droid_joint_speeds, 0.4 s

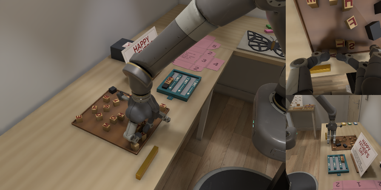R joints -51 36 -38 116 20 46 89, 512 151 31, -1 -3 -100, -32 -95 3, 16, tips 0 -22 158, 30 114 166, 0 18 160, -30 114 166. Torso joints 693. Camera 294 713 697, 28 -73 -63, -93 -36 0

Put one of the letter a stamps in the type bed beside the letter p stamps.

[-0.12, -0.20, -0.17, -0.01, -0.25, 0.23, 0.08, 0.99, 0.000, 0.000, 0.000, 0.000, -0.010, 0.006, 0.000, 0.000, 0.000, 0.000, -0.004, 0.000, 0.000]
